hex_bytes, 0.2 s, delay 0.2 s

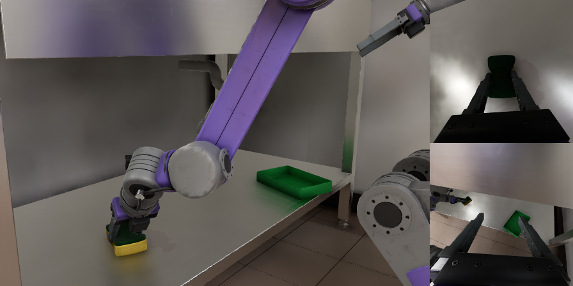R 366 7 1038, -78 59 21, 37 18 91, 80. L -184 385 789, -31 74 60, 88 0 47, 44. Camera 612, 0 23 97, 100 -1 0

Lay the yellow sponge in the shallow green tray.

80080080080080080000081386A81680080080078B
